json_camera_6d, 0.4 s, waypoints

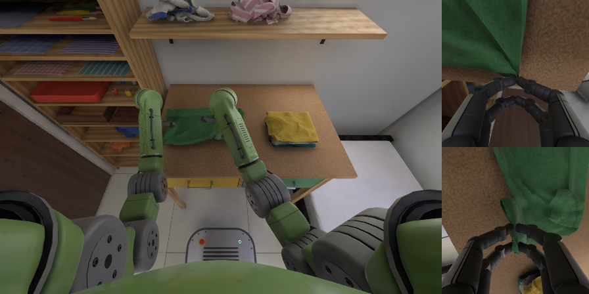R 15 -60 742, 3 32 95, 14 -94 31, 0, tips 19 -8 144, 18 7 144, -18 8 144, -18 -8 144. L -316 -38 785, -22 51 83, 6 86 -51, 0, tips 18 8 144, 18 -6 143, -18 -5 143, -18 5 142. Base. Head 0 57. Camera 1502, 0 -54 -84
{"right": {"position": [0.015, -0.060, 0.742], "rotation": [-0.990, -0.120, 0.075, 0.138, -0.939, 0.314], "gripper": 0.000, "thumb": [0.019, -0.008, 0.144], "index": [0.018, 0.007, 0.144], "middle": [-0.018, 0.008, 0.144], "ring": [-0.018, -0.008, 0.144]}, "left": {"position": [-0.316, -0.038, 0.785], "rotation": [0.974, 0.062, 0.220, 0.061, 0.856, -0.514], "gripper": 0.000, "thumb": [0.018, 0.008, 0.144], "index": [0.018, -0.006, 0.143], "middle": [-0.018, -0.005, 0.143], "ring": [-0.018, 0.005, 0.142]}, "base": [0.000, 0.000, 0.000], "head": [-0.001, 1.000]}

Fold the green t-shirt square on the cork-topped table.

{"right": {"position": [0.016, -0.091, 0.741], "rotation": [-0.996, -0.072, 0.050, 0.083, -0.966, 0.244], "gripper": 0.000, "thumb": [0.019, 0.011, 0.133], "index": [0.018, -0.022, 0.126], "middle": [-0.018, -0.021, 0.126], "ring": [-0.018, 0.021, 0.126]}, "left": {"position": [-0.314, -0.043, 0.783], "rotation": [0.967, 0.078, 0.241, 0.053, 0.867, -0.495], "gripper": 0.000, "thumb": [0.018, -0.011, 0.133], "index": [0.018, 0.021, 0.126], "middle": [-0.018, 0.021, 0.126], "ring": [-0.018, -0.021, 0.126]}, "base": [0.000, 0.000, 0.000], "head": [-0.001, 0.999]}
